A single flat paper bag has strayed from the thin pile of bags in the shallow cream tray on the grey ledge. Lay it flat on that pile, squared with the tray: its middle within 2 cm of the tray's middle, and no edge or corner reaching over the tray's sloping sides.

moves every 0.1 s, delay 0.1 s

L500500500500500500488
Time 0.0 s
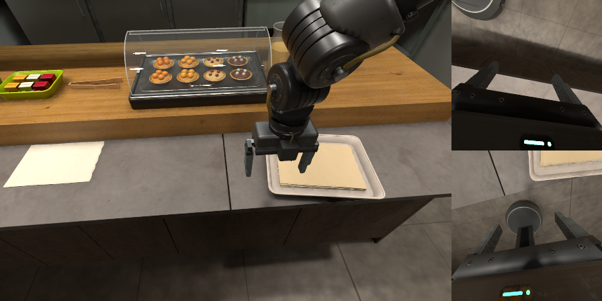C547 R530603329500600500600500508110e573489311 L356611286500600500400500492110e350516230

L500500501502502501500
L500500502505506502476
L499501504508511502500
L499501505510514503483
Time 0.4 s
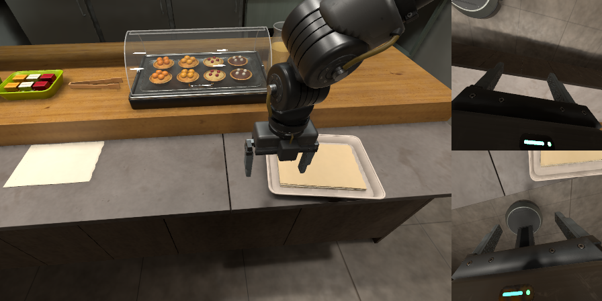C547 R530603329500600500600500508110e572489311 L356611286498600506400498499086e350517227

L498502506511516503500
L497502506512516504488
L497503507512516504500
L496504509512516504488
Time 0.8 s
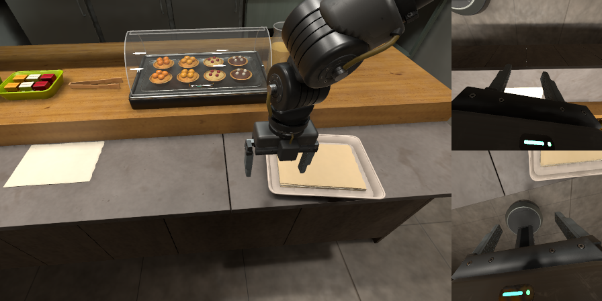C547 R530603329500600500600500508110e573489311 L355612289497598522402492520061e350519218

L495506510511516503500
L493507512510517503488
L493509514510517504500
L493511517510517504487
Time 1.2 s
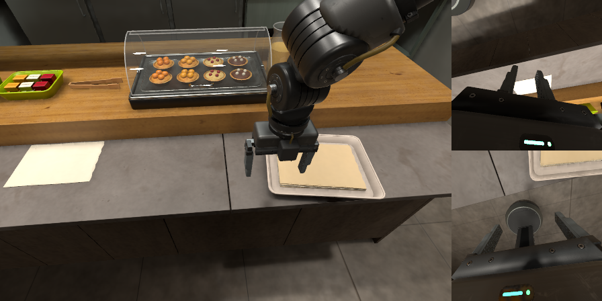C547 R530603329500600500600500508110e573489311 L352615294499593536410483540037e349521214

L493512519509517504500
L493512521508518504488
L494513524508518505500
L495514526508518505488
